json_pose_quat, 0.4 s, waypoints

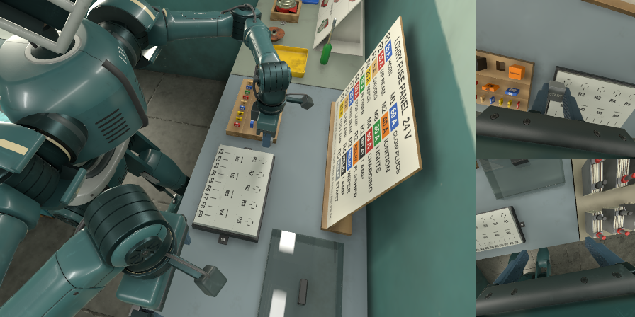R 342 -317 250, 0 0 -100, 0 -100 0, 110. L 437 104 100, 0 0 -100, -2 -100 0, 27. Base. Camera 473 -401 726, -13 55 -82, 98 21 -2
{"right": {"position": [0.342, -0.317, 0.250], "rotation": [0.000, 1.000, 0.001, 0.002], "gripper": 0.110}, "left": {"position": [0.437, 0.104, 0.100], "rotation": [0.000, 1.000, -0.010, 0.001], "gripper": 0.027}, "base": [0.000, 0.000, 0.000]}

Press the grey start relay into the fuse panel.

{"left": {"position": [0.434, -0.045, 0.096], "rotation": [0.003, 1.000, -0.011, 0.002], "gripper": 0.000}}
